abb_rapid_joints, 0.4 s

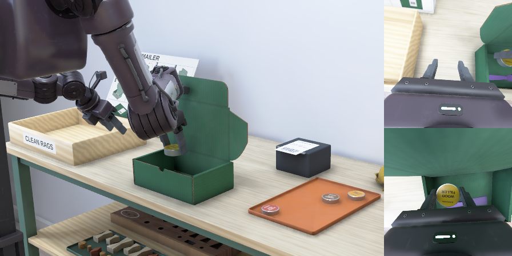R joints 20 6 -43 84 -35 -81 78, 491 14 96, 31 -1 -95, -1 -100 1, 57. L joints -21 39 -25 121 11 -51 37, 436 211 133, 67 0 -74, 0 -100 0, 50. Torso joints 932. Base. Camera -669 -1228 631, 68 68 -27, 70 -71 -4
T_ROB_R: MoveAbsJ [20.3,5.8,-42.7,84.1,-35.4,-80.7,77.9], vmax, fine, tool0;
T_ROB_R: g_MoveTo 57.0;
T_ROB_L: MoveAbsJ [-21.4,39.3,-24.6,121.4,10.7,-51.3,36.7], vmax, fine, tool0;
T_ROB_L: g_MoveTo 50.3;
Set_torso [931.7];
Set_base [0.0,0.0,0.0];

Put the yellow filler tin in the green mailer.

T_ROB_R: MoveAbsJ [25.2,6.7,-53.1,70.7,-26.4,-67.8,77.2], vmax, fine, tool0;
T_ROB_R: g_MoveTo 52.7;
T_ROB_L: MoveAbsJ [-21.5,39.4,-24.6,121.6,10.9,-51.2,36.7], vmax, fine, tool0;
Set_base [-0.1,-0.1,0.0];
